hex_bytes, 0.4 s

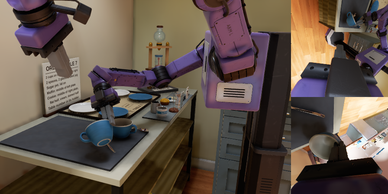R -119 334 866, 28 65 -71, 90 -44 -6, 6. L -172 97 553, 15 85 51, 35 -53 77, 0. Base. Camera 464, 1 26 96, 100 -2 0

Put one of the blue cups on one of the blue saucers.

8018008007FF7EB7F4FFF800800800800800800FF1800800800
